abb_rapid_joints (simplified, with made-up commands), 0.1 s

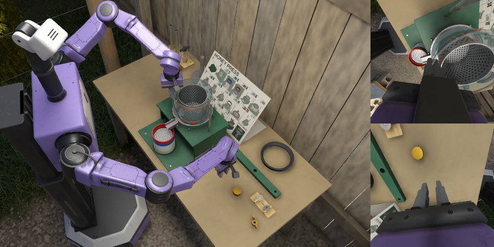R joints 79 37 86 63 -67 -90 -55, 617 -281 117, 1 0 -100, -95 -31 0, 22. L joints 121 25 59 97 93 86 -68, 499 84 291, -1 0 -100, 98 -21 -1, 4. Torso joints 725. Base. Camera 272 -870 1394, 17 57 -80, 95 -30 -1
T_ROB_R: MoveAbsJ [78.6,37.3,85.6,63.1,-66.6,-90.1,-54.6], v10, fine, tool0;
T_ROB_R: g_MoveTo 21.5;
T_ROB_L: MoveAbsJ [121.4,25.4,58.6,96.6,92.9,85.7,-68.4], v10, fine, tool0;
T_ROB_L: g_MoveTo 3.8;
Set_torso [724.6];
Set_base [0.0,0.0,0.0];

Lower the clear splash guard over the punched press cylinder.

T_ROB_R: MoveAbsJ [78.6,37.4,85.6,63.3,-66.6,-90.1,-54.6], v10, fine, tool0;
T_ROB_L: MoveAbsJ [121.0,26.0,58.4,97.8,92.0,84.0,-66.9], v50, fine, tool0;
T_ROB_L: g_MoveTo 0.0;
Set_base [0.1,0.0,0.0];
